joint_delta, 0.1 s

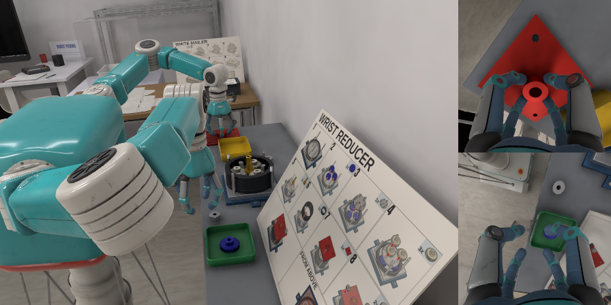R joints 103 72 -70 129 -66 90 -69, 339 -208 112, -1 1 -100, 86 -51 -1, 44, tips 0 -29 123, 29 0 123, 0 29 123, -28 0 123. L joints 100 87 -97 111 -76 76 40, 435 378 20, 0 0 -100, 100 -1 0, 40, tips 0 28 122, 25 0 122, 0 -26 122, -28 0 123. Torso joints 320. Base. Camera 363 -820 510, 7 90 -43, 99 -11 -8

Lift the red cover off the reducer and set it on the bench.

R500500500500500500500501t500500500i500500500m500500500r500500500 L516504512497514525498542t500524501i526500501m500475501r476500501 B500500500
